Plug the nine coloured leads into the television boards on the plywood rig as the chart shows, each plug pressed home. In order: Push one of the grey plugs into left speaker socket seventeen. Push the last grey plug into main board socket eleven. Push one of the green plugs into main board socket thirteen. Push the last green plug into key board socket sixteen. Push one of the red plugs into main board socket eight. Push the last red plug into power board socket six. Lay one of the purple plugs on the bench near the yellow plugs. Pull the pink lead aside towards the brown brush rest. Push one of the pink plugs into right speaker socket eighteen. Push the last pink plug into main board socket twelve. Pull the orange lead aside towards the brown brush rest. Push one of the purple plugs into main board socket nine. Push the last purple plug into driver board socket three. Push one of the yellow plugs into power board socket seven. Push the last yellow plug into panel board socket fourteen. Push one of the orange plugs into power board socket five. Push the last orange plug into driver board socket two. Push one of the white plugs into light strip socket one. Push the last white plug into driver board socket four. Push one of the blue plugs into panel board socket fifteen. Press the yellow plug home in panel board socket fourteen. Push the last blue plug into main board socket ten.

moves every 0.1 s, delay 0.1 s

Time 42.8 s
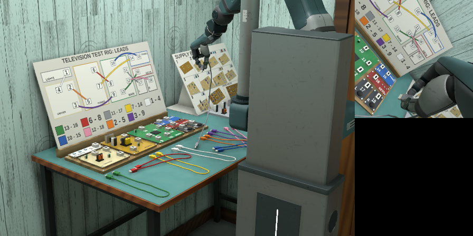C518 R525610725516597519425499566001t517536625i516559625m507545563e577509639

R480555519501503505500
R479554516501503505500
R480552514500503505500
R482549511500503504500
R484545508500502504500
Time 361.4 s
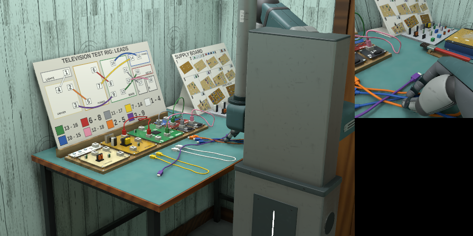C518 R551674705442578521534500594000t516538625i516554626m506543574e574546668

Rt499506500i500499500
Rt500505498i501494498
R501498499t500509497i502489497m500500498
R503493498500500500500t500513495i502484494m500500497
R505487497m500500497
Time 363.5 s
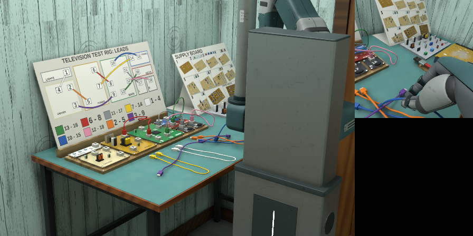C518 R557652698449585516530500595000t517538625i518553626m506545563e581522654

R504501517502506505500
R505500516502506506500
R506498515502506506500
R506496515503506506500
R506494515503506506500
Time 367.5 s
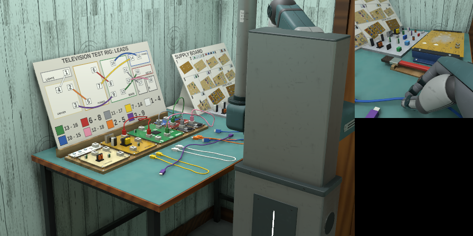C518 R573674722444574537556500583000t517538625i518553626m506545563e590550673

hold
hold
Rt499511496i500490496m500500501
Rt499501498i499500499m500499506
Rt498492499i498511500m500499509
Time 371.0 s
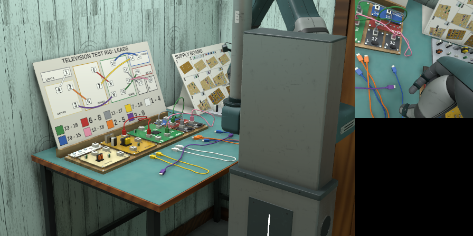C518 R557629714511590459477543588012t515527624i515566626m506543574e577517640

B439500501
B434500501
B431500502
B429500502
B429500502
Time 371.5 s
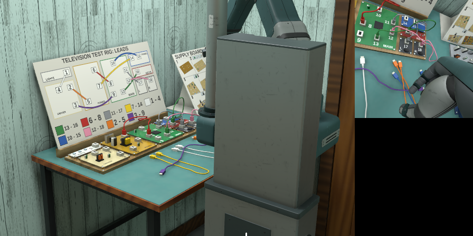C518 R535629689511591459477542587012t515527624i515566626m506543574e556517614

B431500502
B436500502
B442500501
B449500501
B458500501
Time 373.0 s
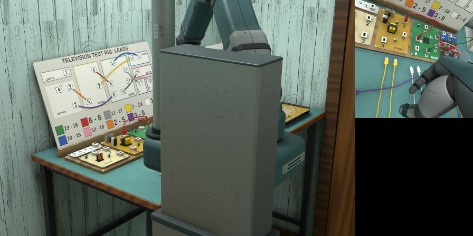C518 R504633652516592465467538586012t515527624i515566626m506543574e527516581

R481537475517471498500
R482538475518472498500
R482538475519474498500
R482536475521475498500
R483534475521477498500
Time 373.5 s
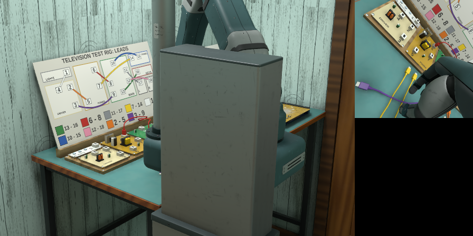C518 R495653641528596507429516568012t515527624i515566626m506543574e519520582

R484530475522478499500
R485526477521481499500
R490515485514488500500
R495506494
hold
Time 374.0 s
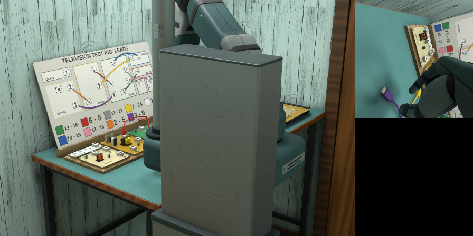C518 R488665633523586545411500546012t515527624i515566626m506543574e510530587

hold
hold
hold
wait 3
R500484500
R500469500
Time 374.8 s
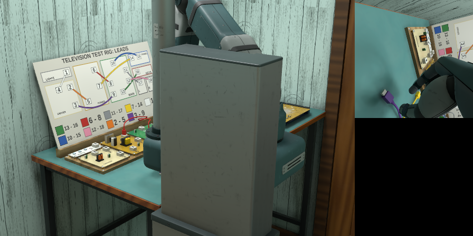C518 R488660633523587545411500546012t515527624i515566626m506543574e511528585

R500461499
R500464500
R500477501
hold
R501499500
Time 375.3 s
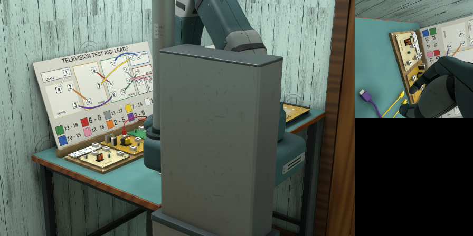C518 R488649633523587544411500546012t515527624i515566626m506543574e515517577

hold
hold
B506500499
R500500500 B518500496
B532500492
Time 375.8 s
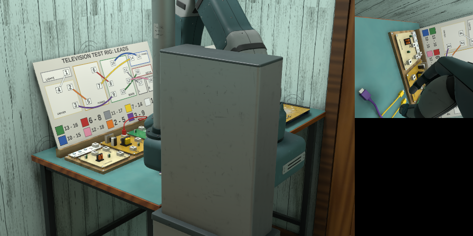C518 R489648635523586545411500546012t515527624i515566626m506543574e518517579

B544499487
B554499485
B561499484
B565499484
B567499482
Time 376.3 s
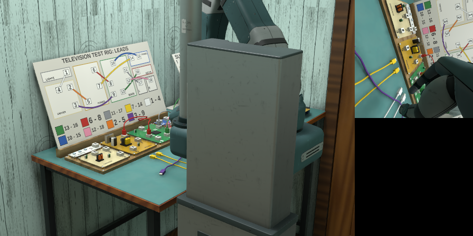C518 R514649659526587543414500551012t515527624i515566626m506543574e539517601

B566499483
B562499483
B555499485
B545499488
B534500492
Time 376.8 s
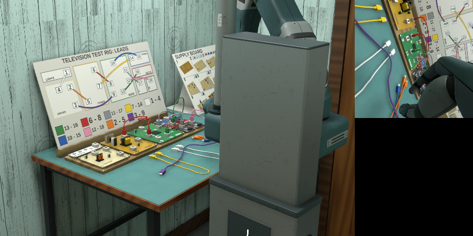C518 R543649683528587541417500556012t515527624i515566626m506543574e564517623

B521500496
hold
hold
hold
hold
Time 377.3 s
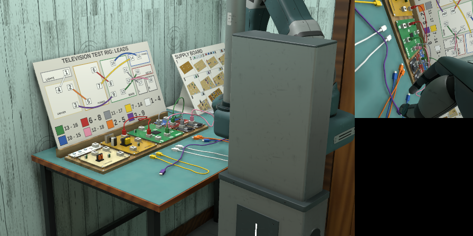C518 R547648686528587541417500556012t515527624i515566626m506543574e568517627

hold
hold
hold
hold
R481504482496499503500
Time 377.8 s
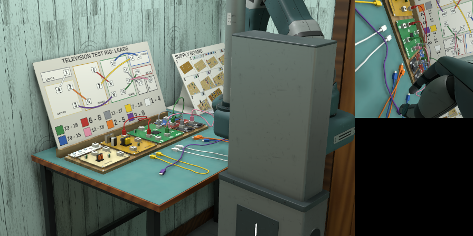C518 R547649686528587541418500557012t515527624i515566626m506543574e568517627

R461507464491497506500
R451509455489497506500
R450509454489497507500
R450510454489498507500
R449510453489498507500
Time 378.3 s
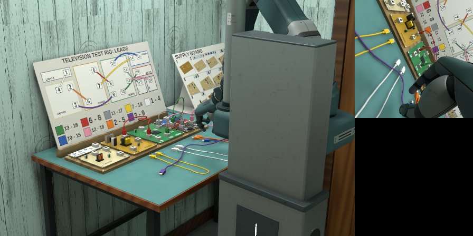C518 R522654664515596525415500553012t515527624i515566626m506543574e556517621

R447510453488499507500
R448510453488500507500
R451511456489500506500
R456513459491500506500
R462517465492501505500
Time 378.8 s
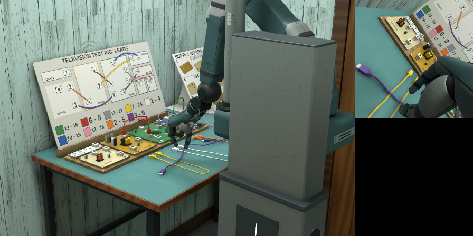C518 R500659644506599509415500552012t515527624i515566626m506543574e541521613

R470519472493501504500
R483513483496501503500
R493505492
hold
hold
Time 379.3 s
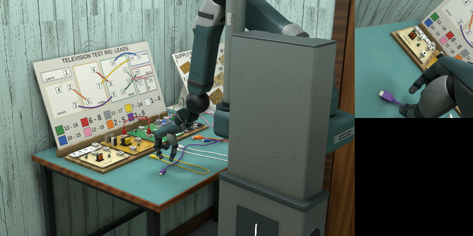C518 R491664637502600503415500553012t515527624i515566626m506543574e535526611

hold
hold
hold
R501500500
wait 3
R496511493500498500500
R493522486500496500500
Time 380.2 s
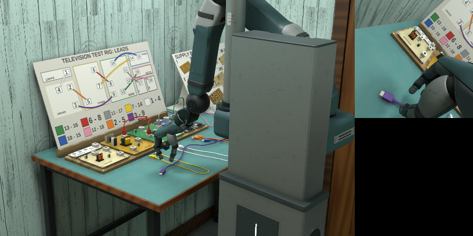C518 R491665637502600503415500553012t515527624i515566626m506543574e534527611

R493525488500496500500
R496520493
R499512497
hold
hold
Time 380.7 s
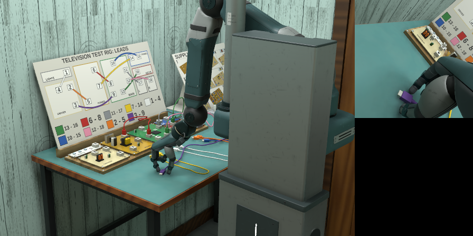C518 R489674633501600503413500550012t515527624i515566625m506543574e528535612

Rt500505500i500496500
hold
Ri500495500
Rt500504500i501494500
Rt500503500i501493499
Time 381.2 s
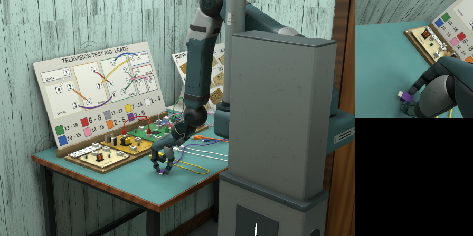C518 R489674633501600503413499550006t515532624i515563626m506543574e528535612

Rt500503500i501493499
Rt500504500i501493499
Rt500502499i501496499
R501501500499501500500t500504498i501494498m500500497
R502502501494510503500
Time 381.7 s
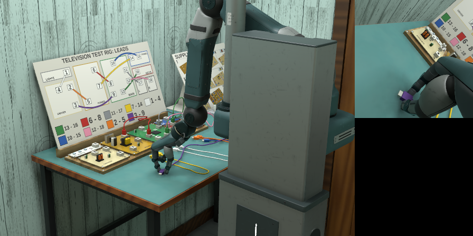C518 R489674633501600502414499551003t515534624i516559626m506544573e528535612

R502502502488520507500t500506498i501493498m500500497
R504502502486525510500t500507499m500500497
R504503503486526513500m500500497
R504503504486527515500
R504504504487527517500t502506499m500500497
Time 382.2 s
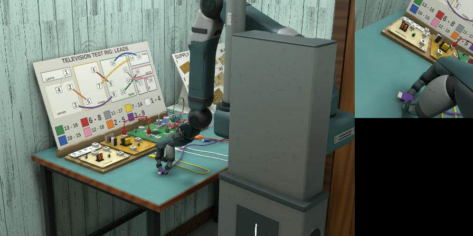C518 R489674633475595483444500583002t513534624i516559626m506544569e529537614

R504505504488525520500
R504506505489524522500
R504507505491521523500
R503507505492518524500
R503507505494516524500
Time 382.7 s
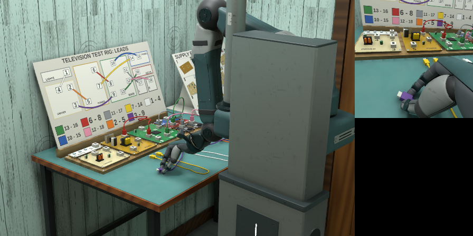C518 R489675635439577485476500597002t517534625i516559626m506544567e526548619

R503507505495514524500
R503507505496511524500t498506498
R502506505497509523500
R502504504499506515500
hold
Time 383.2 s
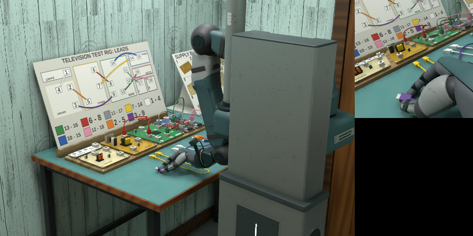C518 R489675637413548494494500600003t517532625i516557625m506544567e523567623

R501502502500501502500
R500501501
hold
Rt497509498
Rt497513496i501490497
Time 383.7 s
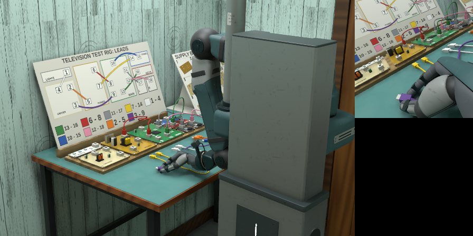C518 R490675637412547495494500600003t517533625i516557625m506544567e523568624

Rt498519494i502485495m500501499
R501495500t498519493i502484494m500501498
R501486500m500500497
R500479501i503483493m500500497
R500476500t503515495
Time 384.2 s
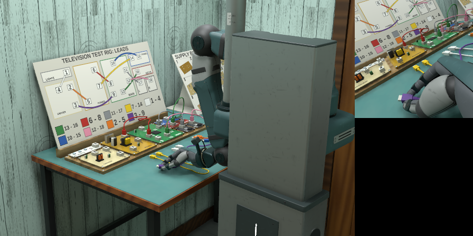C518 R490671637412547495495500600000t512537623i516556625m507544564e523563623

R500483500
hold
hold
hold
R498506500502496488500t505514495i503486495m500501500
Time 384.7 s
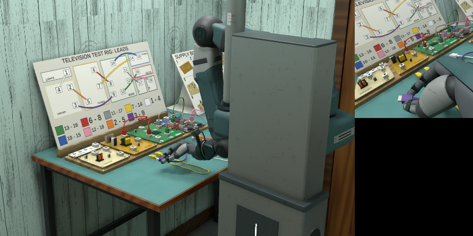C518 R490666637412547495495500600000t512536624i516556625m507545563e524558623

R497513501503491476500t505512496i502489496
R496516501505488470500t504510497i501491497
R497516501505486471500t503509498i500492497
R498510501503490481500t502508498
Rt502508498i501493498
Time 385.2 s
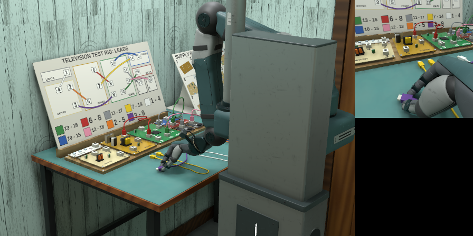C518 R489674638440579486476500597002t516534624i516558626m507545563e527547620

R501501500500499498500t500507498
Ri501493498m500499501
Rt499506498
Rt500505499i501495499
Rt500502500i500498500m500501500
Rt500499500i500501500m500501499
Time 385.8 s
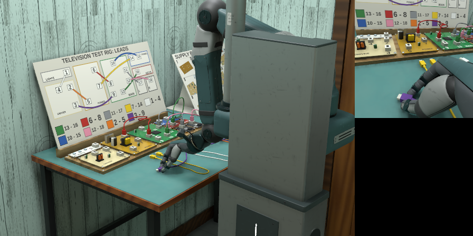C518 R489674638442580485475500597002t516534625i516558626m507544564e527546620

R500501500t500497500i499503500
Rt500495500i499506500
Rt499493499i499509499m500499505
Rt499493499i499510499m500500505
Rt498494499i499509499m500499505
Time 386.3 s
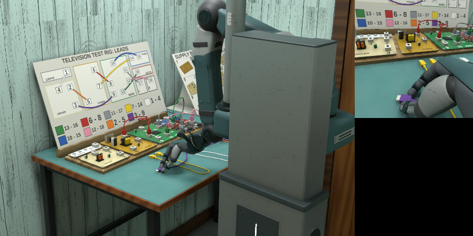C518 R489675637442580485475500597012t516528624i515565625m507545567e527546620

R500499500t498496500m500497505
R500490500t499503500i500499500m499499506
R500479500t501514498i502487498m500500503
R501473500t503525493i504477494m500501498
R501474500t500499501i500500501m500500502
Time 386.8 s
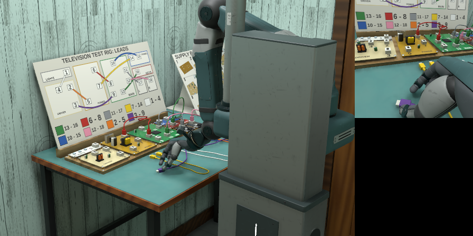C518 R489668638442580485475500597000t516536622i517558623m507544572e530539618

R500484500t500501500i500500501m500500502
Rt498487504i497512504m500500502
Rm500500501
Ri499505501
R501499501500501502500
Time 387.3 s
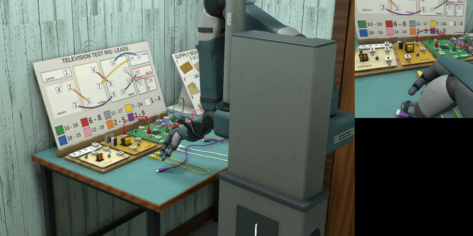C518 R489664638442580485475500597009t515530624i515565626m507543574e531535617

R506494507498508510500
R512492514496515519500
R515503518497517522500
R514515517498514521500
R508515511499509514500
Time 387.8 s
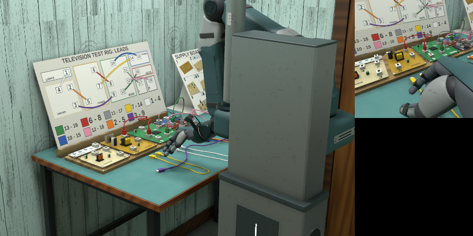C518 R494664644420560497496500600011t515528625i515565625m507543574e530547624

R504507504
hold
hold
hold
hold
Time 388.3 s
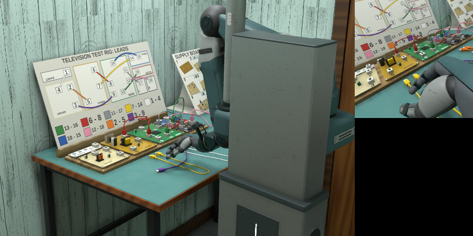C518 R494665645417556499499500600011t515528625i515565625m507543574e530551626

R495499493501494489500
R489499486502487478500
R487500483504483474500
R489504484505482477500
R491510488504485483500
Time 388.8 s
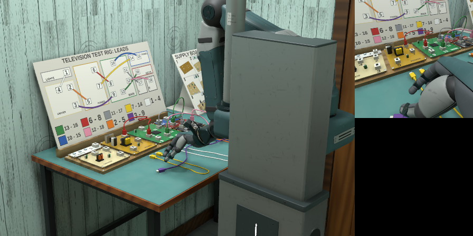C518 R491666640437576488481499598011t515528625i515565625m507543574e531539619

R494515492502490489500
R496517495501495494500
R499517498
R500511500
hold
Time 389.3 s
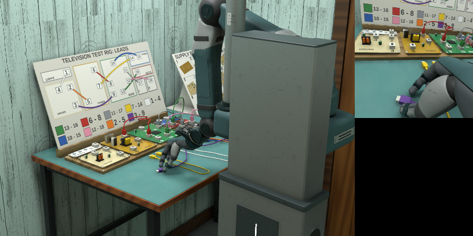C518 R489674637450585483469500595011t516528625i515565625m507543574e528543619

R500502500
hold
Rt499505500i500495500
hold
Rt499505500i500495500
Rt499506500i500494500
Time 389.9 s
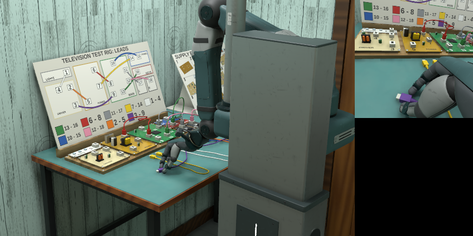C518 R489674637450585483469500595006t516531625i515561626m507543574e528543619

Rt499506499i501495500
Rt499507499i501494500
Rt499505499i501497499
Rt499507498i501494498m500500497
R500503501500501502500
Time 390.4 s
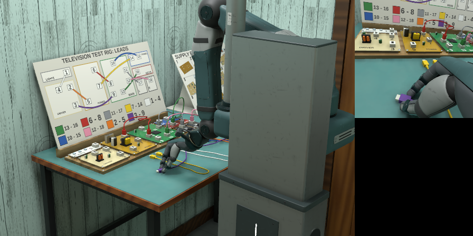C518 R489674637450585483469500595003t517532625i516558626m506543574e528543619

R501504501498507509500t499510498i501493498m500500497
R503505501496512517500t499509498m500500497
R504506501495514523500
R504507502495513525500m500500497
R505507503496512525500
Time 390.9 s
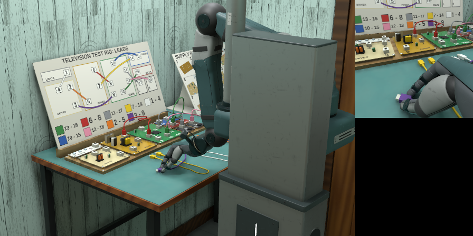C518 R490675637429569489484500599002t517534625i516558626m507544569e525555622

R505507504497510524500
R504505503498506516500m500501498
hold
hold
hold
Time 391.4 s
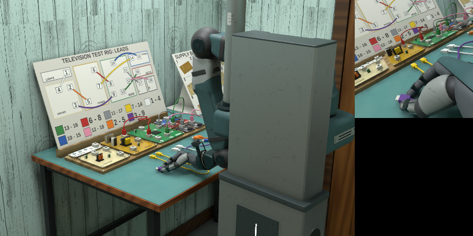C518 R490675638412547496495500600003t517533625i517557626m507544566e523567624

R501500501t498513496i501489496
R501492501t499519494i502484494m500500499
R501483500t500521493i503482493m500500498
R500477500t501518494i503484494m500500497
R500478500t501512496i502489496
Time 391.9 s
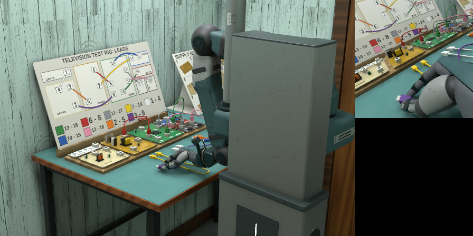C518 R490670638412548496495500600002t515534625i517557626m507545565e524561624

R500486500t501510497i500491497
hold
hold
hold
R508481511501502494500
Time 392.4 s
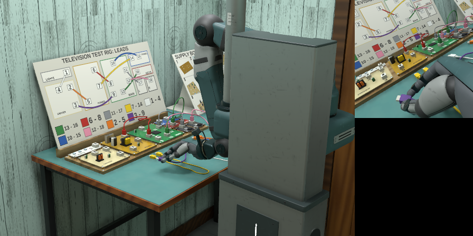C518 R490666638412548496495500600002t515534625i516558626m507545563e525558623

R516461522501503488500
R520451527501503485500t502511497i502489497
R521452527501502484500
R520452528501502484500t502513496i502487496
R520452528500501484500t501515495i502486494
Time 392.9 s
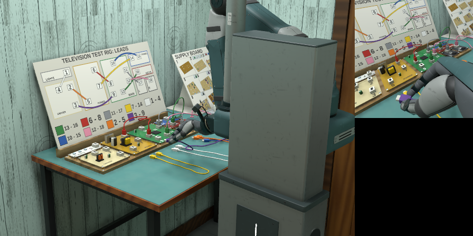C518 R499648649424566500499499600002t516534625i516558626m507545563e544524619

R521452528500500484500t501516495i502484494
R520452528501499484500t502518494i503483493
R520452529501497484500t502520493i503481493
R520453529501496483500
R521453529501495483500t502519493
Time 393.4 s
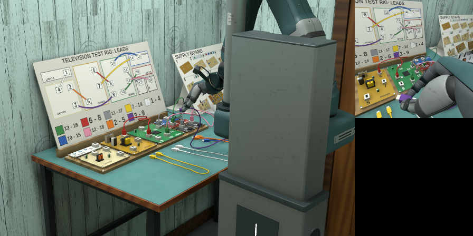C518 R510623663445584499497499600001t516534625i516558626m507545563e568501602

R521454529501494484500
R521454530502492483500
R521456531502490483500
R522457532503488483500t501517494i503483493m500501499
R522458532504487483500t501518493i503481492
